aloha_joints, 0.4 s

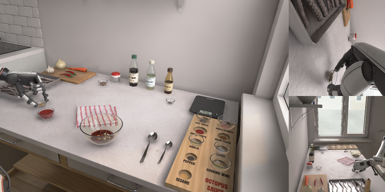R joints -57 40 68 -89 106 18, 555 393 31, 1 -71 -71, 100 1 1, 26, tips 22 34 176, 22 100 178, 9 61 97, -14 57 87, -30 57 78. Torso joints 285. Base. Camera -87 -526 568, 81 40 -44, 46 -88 5
[-0.999, 0.701, 1.180, -1.546, 1.858, 0.316, 0.19, 0.022, 0.034, 0.176, 0.022, 0.100, 0.178, 0.009, 0.061, 0.097, -0.014, 0.057, 0.087, -0.030, 0.057, 0.078, 0.285, 0.000, 0.000, 0.000]

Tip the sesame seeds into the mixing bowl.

[-0.999, 0.680, 1.134, -1.572, 1.912, 0.234, 0.08, 0.022, 0.045, 0.174, 0.023, 0.089, 0.175, 0.009, 0.062, 0.092, -0.014, 0.058, 0.082, -0.030, 0.058, 0.074, 0.285, 0.000, 0.000, 0.000]
